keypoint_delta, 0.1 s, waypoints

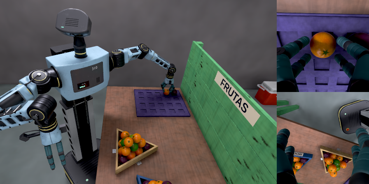R -275 604 413, 0 100 0, -44 0 90, 112, tips 19 -66 131, 19 66 131, -19 66 131, -19 -66 131. L 332 875 1279, 0 100 0, 100 0 10, 46, tips 19 31 131, 19 -31 131, -19 -31 131, -19 31 131. Base. Camera 928, 5 58 81, 100 -8 0

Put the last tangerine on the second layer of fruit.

R501500499497501501498499502 L500511500495499500504499501t499500500i500500500m500501500r500500501 B501500500
